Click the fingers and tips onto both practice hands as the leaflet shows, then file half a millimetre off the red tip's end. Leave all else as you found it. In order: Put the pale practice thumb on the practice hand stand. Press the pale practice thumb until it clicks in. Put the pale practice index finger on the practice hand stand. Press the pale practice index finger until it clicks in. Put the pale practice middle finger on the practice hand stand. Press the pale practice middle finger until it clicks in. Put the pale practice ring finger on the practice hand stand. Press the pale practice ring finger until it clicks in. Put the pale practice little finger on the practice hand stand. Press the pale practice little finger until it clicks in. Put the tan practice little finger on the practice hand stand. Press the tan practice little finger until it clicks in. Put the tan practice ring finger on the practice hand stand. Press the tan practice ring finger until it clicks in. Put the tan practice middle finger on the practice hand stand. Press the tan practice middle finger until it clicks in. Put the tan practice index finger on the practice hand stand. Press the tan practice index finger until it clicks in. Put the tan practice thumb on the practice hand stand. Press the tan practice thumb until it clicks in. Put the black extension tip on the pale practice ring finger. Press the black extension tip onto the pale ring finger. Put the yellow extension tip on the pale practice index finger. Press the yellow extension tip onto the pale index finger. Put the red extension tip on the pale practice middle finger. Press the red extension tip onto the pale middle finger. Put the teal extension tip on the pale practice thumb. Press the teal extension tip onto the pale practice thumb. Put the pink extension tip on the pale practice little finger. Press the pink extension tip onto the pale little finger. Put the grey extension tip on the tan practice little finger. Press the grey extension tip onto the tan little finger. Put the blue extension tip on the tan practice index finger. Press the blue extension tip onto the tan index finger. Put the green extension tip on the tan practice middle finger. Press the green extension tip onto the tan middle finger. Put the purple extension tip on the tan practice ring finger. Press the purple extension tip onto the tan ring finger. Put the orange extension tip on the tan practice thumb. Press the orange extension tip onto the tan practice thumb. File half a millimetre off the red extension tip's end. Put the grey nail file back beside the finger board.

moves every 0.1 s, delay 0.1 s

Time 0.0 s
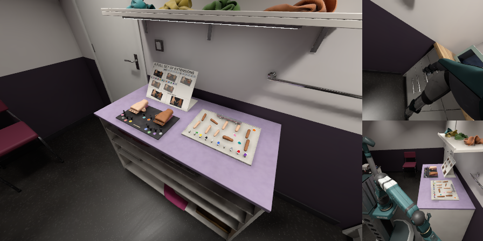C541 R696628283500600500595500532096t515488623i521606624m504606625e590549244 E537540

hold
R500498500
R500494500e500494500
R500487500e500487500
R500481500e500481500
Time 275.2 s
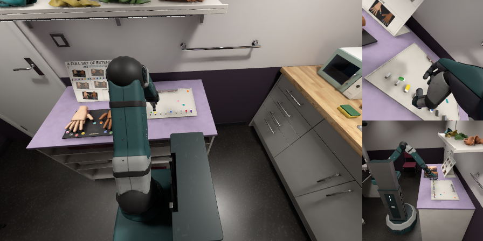C552 R452677420500600499494501600018t517524606i517571608m506543574e460558334 E406552

hold
hold
hold
R499506500500498499500
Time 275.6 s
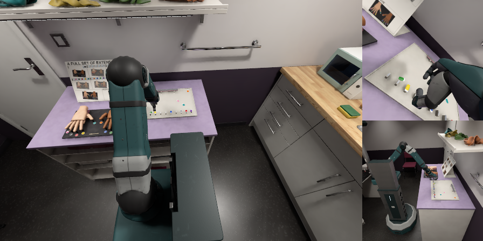C552 R452677420500600499494500600018t517524606i517571608m506543574e460558334 E406552

R498513500500496498500
R498521500501495496500
R498525500501493496500
R498521500501494496500
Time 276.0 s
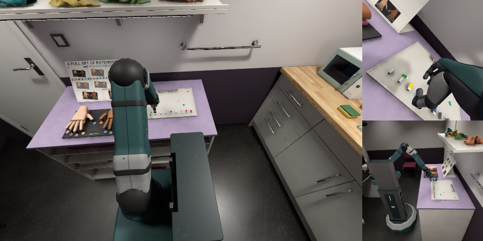C552 R451684420504600500488500599018t517524606i517571608m506543574e460561337 E406552

R498514500
R499507500500499499500
hold
hold
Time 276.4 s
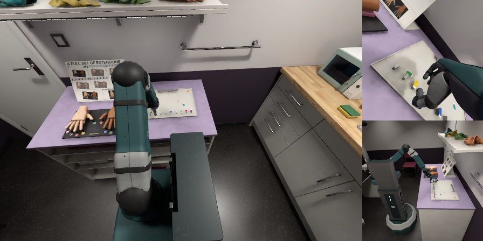C552 R451689420507600501484500599018t517524606i517571608m506543574e459565340 E406552

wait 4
R500503500
R499508501500501501500
R498512502500502502500
R498512502500502502500
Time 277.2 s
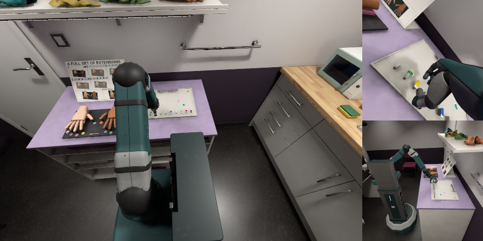C552 R451692420506600501485500599018t517524606i517571608m506543574e459567342 E406552

R499509501
R500505500
R500502500
hold
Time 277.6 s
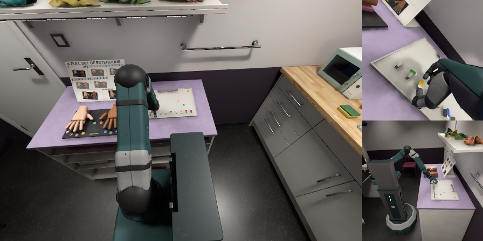C552 R450695421505600501486500599018t517524606i517571608m506543574e459569343 E406552

hold
Rt500505500i500495500
hold
Ri500495500
Ri500495500
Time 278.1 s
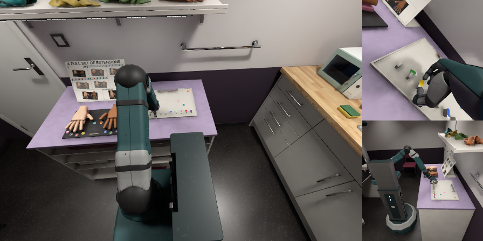C552 R450695421505600501486500599012t517528606i517567608m506543574e459569343 E406552

Ri500495500
Rt501501500i501495500
Rt500499499i500499499
Rt500500499m500500498
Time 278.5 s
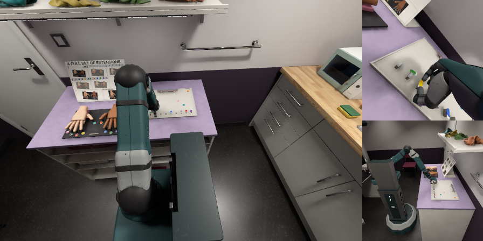C552 R450695421505600501486500599010t517528607i518563608m506543574e459569343 E406552

Rt500502499i500498499m500500497
Ri500497500m500500497
Rm500500497
hold
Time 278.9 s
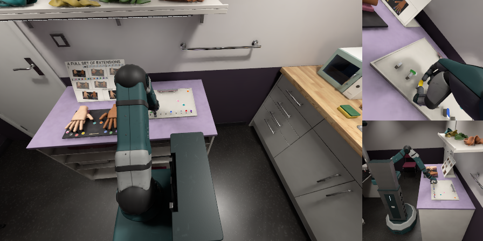C552 R450695421505600501486500599009t517529606i518563608m506543570e459569343 E406552

hold
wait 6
R500498500
R500494500
R499487499
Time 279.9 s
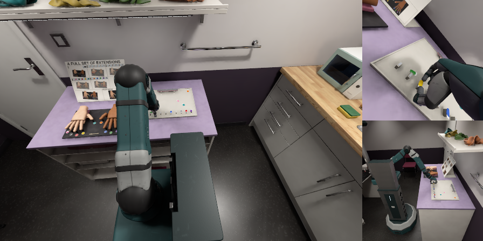C552 R450694421505600501486500599009t517529606i518562608m506543569e459569343 E406552

R496479496
R488472488500499501500
R479468478500498502500
R467473465500498504500
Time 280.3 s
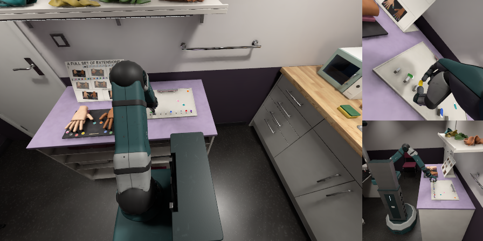C552 R448686418504600501485500599009t518529606i518562609m506543569e458562338 E406552

R457481456500497505500
R452490452499496506500
R453496452499495506500
R459497459499495505500
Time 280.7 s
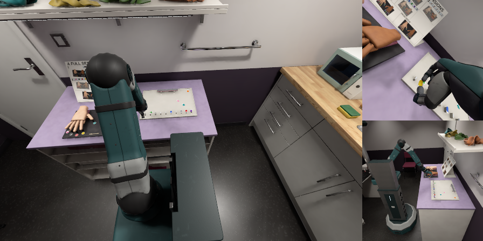C552 R432677401497600501481498598009t518529606i518562609m506543569e453552325 E406552

R467496468499495503500
R477496479499496502500
R486498488
R492499494500499501500
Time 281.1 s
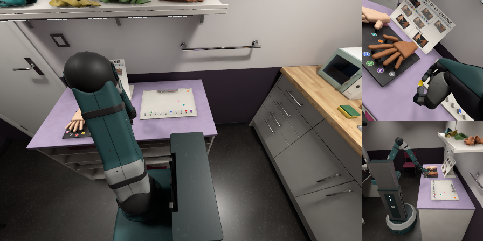C552 R418676387493600500474498597009t518529606i518562609m506543569e448548319 E406552

hold
hold
hold
hold
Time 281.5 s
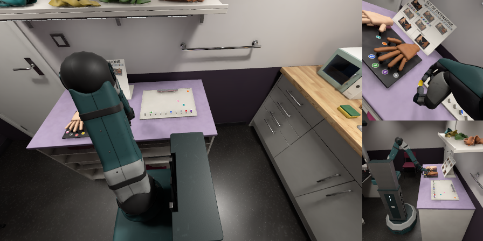C552 R416675386492600500474498596009t518529606i518562609m506543569e448548318 E406552

B506500500
B516500500
B527500500
R498500500 B537500500
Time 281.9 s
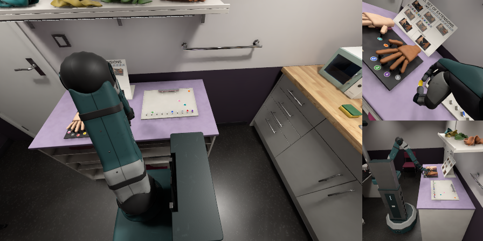C552 R416675386492600500474498596009t518529606i518562609m506543569e448548318 E406552

B547500500
B555500500
B561500500
B564500500
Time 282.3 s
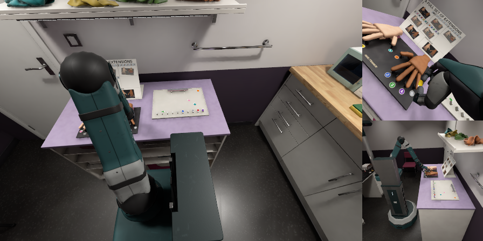C552 R416675386492600500474498596009t518529606i518562609m506543569e451548318 E406552

B566500500
B567500500
B565500500
B560500500
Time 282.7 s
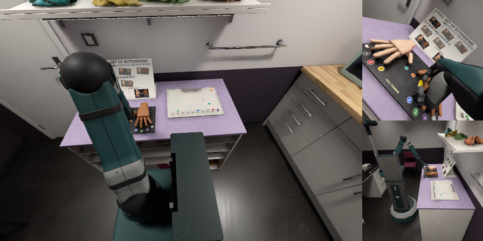C552 R416675386492600500474498596009t518529606i518562609m506543569e448548318 E406552

B554500500
B546500500
B537500500
B527500500
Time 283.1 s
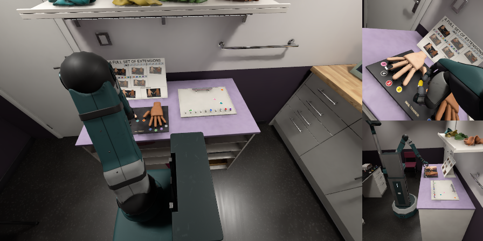C552 R417675386492600500474498596009t518529606i518562609m506543569e450548318 E406552

B516500500
hold
hold
hold
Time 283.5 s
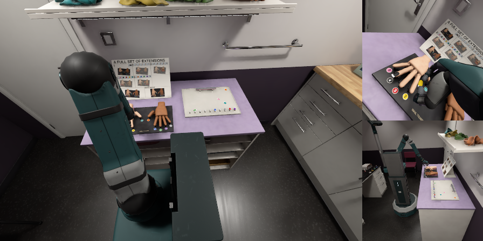C552 R416675386492600500474498596009t518529606i518562609m506543569e448548318 E406552

hold
R500506501
R502512502
R502518502500499499500
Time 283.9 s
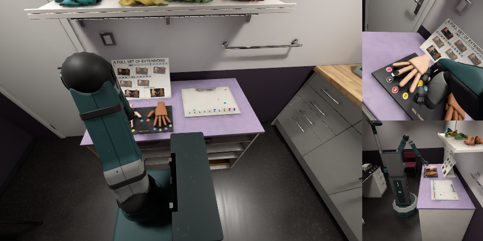C552 R417677386492600500474498596009t518529606i518562609m506543569e447548319 E406552

R501521502
R501517502
R501510501
R501504500
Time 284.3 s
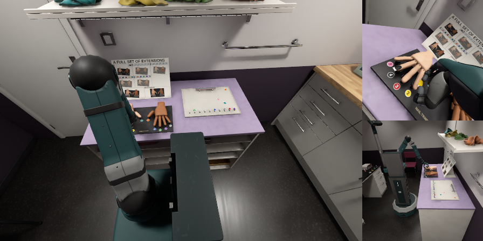C552 R417684387493600500473498596009t518529606i518562609m506543569e445553324 E406552

hold
hold
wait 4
R500502499500502502500i501497498
R499503497500504504500
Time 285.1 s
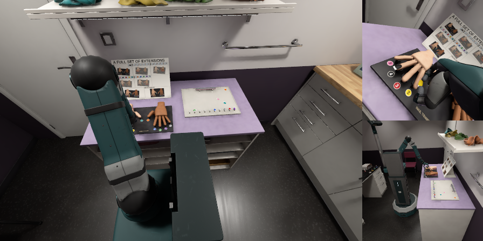C552 R417685387493600500473498596009t518529606i518562609m506543569e445553325 E406552

R499504497500505504500t499500500
R499503498500504504500m500500501
R500502498i500498499
R500500499500501501500t500501500
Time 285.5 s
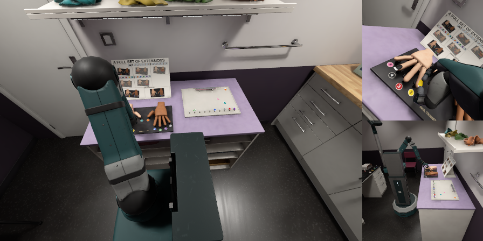C552 R417686386488599501479497598009t517529607i518562608m506543569e445554326 E406552

hold
R500500500
Rm500500501
hold
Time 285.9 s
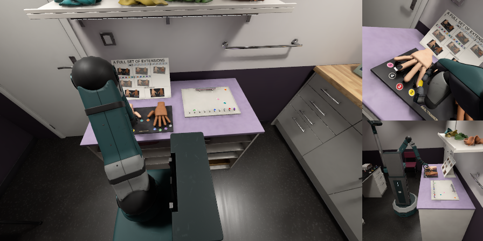C552 R417686386487599501480496598009t517529607i518562608m506543570e445554326 E406552

hold
Ri500499500
Rt500499500i500499500
Rt500498500i500502500m500500499
Rt500495501i500505499
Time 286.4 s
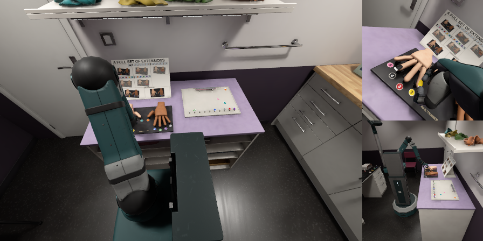C552 R417687386487599501480496598009t517528607i518562608m506543571e445554326 E406552

Rt499496500i499507500m500500501
Rt500498499i499505500m500500502
Rm500500503
hold
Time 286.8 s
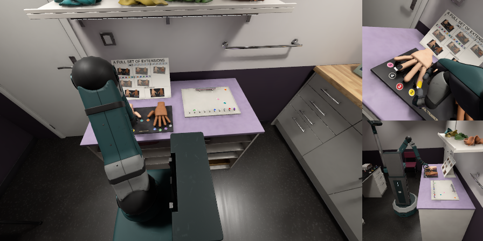C552 R417687386487599501480496598017t517524607i517568608m506543571e445554326 E406552

Rm500500502
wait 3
R500498500
R501495500
R502491499
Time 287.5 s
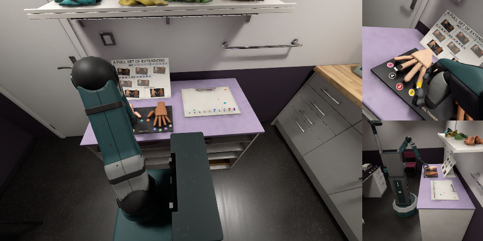C552 R417686386487599501480496598017t517525606i517569608m506543574e445554326 E406552

R504488498500501500500
R505489497
R504492497
R502495499
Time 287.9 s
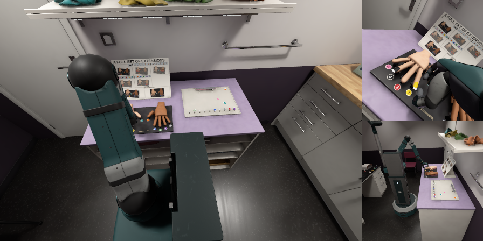C552 R418682385487599501481496598017t517525606i517569608m506543574e446551323 E406552

hold
hold
hold
hold
R500502496497497497500
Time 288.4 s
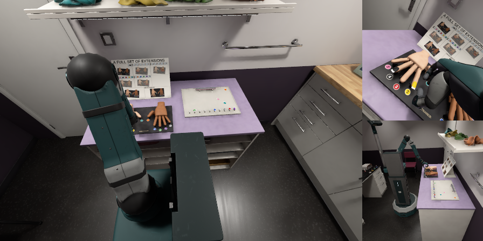C552 R419681385487599501481496598017t517525606i517569608m506543574e447550322 E406552

R499505493495493493500
R498508491493489490500
R498511491491488489500
R499513493493491492500
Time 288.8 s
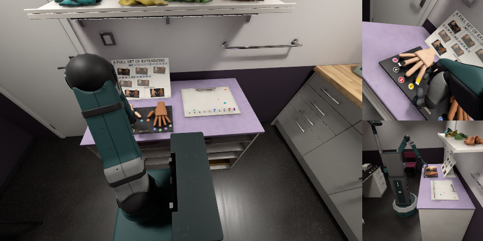C552 R419683381498600492470507595017t517525606i517569608m506543574e446550322 E406552

R499513496497495496500
R500512498
R500511499
R500511498
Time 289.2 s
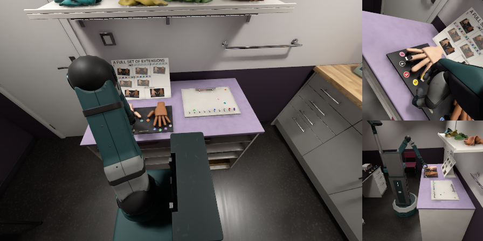C552 R418688381504599489464512593016t517525606i518568605m506543574e444553325 E406552

R500511497498500499500i499502503
Ri499503504
R500509497i499504505
R500504497i499504506
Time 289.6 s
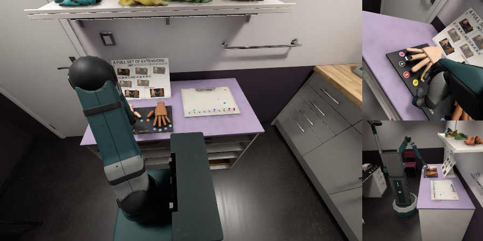C552 R418688381504599489464511593016t517525606i518567605m506543574e444553325 E406552

R501497497
R501490498i499504505
R500484499i499503503
R500480500i500500499
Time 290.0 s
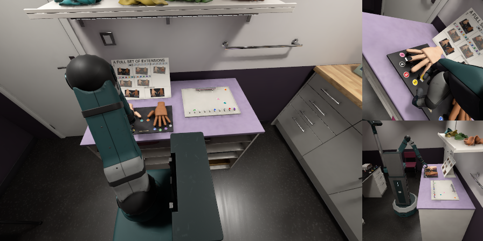C552 R419685380505599488464513592018t517525606i517571610m506543574e445552323 E406552

R500482500i501498497
R500489500
hold
hold
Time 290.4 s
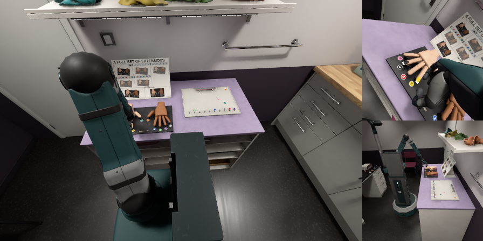C552 R419679380505599487464514592017t517525606i517569608m506543574e447548318 E406552

hold
R509500507501503500500t499499500i499501500
R520499516501506501500
R534499528502510501500t500499500
R547498539504513501500
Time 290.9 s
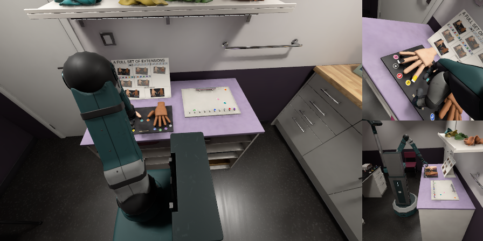C552 R423679383504599488468513594018t517524606i517570608m506543574e449548319 E406552

R556498545505515501500
R560498547506515501500
R559498547506513500500
R556498544505512500500
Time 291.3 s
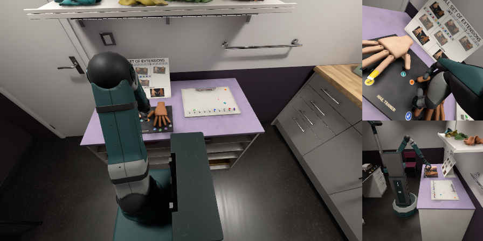C552 R443678401500600494488506599018t517524606i517570608m506543574e457551326 E406552

R548498536504510500500
R538499527503507499500
R526499518503504499500
R516499511502503499500
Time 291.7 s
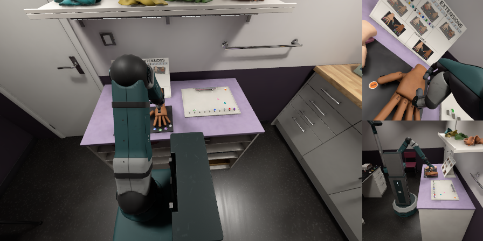C552 R463677417499600499503501600018t517524606i517570608m506543574e465556332 E406552

R508500505
R503500501
R501500500500500500500
hold
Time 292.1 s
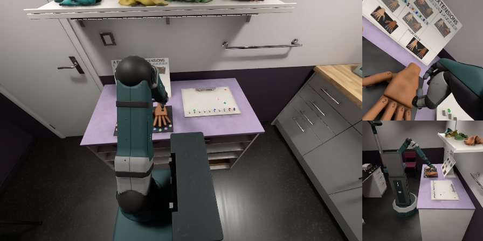C552 R467677420500600500505500600018t517524606i517570608m506543574e467557333 E406552

hold
B496500500
B488500500
B479500501
B471500501
